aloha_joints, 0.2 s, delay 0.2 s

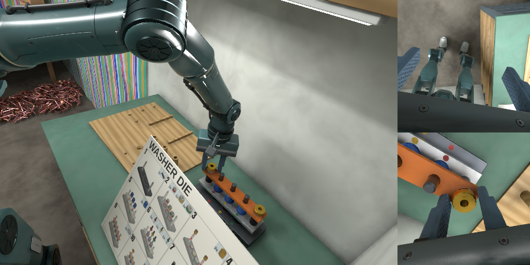R joints 54 122 -115 82 -51 42 -37, 11 -694 117, 0 0 -100, 42 91 0, 37. L joints 116 8 -92 75 114 -98 68, 457 -15 438, 0 0 -100, 0 -100 0, 110. Torso joints 487. Base. Camera -429 -430 637, 72 -33 -62, -33 -94 12
[2.021, 0.140, -1.607, 1.304, 1.997, -1.712, 1.187, 1.00, 0.949, 2.123, -2.011, 1.433, -0.897, 0.731, -0.649, 0.33, 0.487, 0.000, 0.000, 0.000]

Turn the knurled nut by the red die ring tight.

[2.022, 0.140, -1.607, 1.303, 1.997, -1.712, 1.187, 1.00, 1.111, 2.166, -2.029, 1.433, -1.071, 0.820, -1.450, 0.33, 0.486, 0.000, 0.000, 0.000]
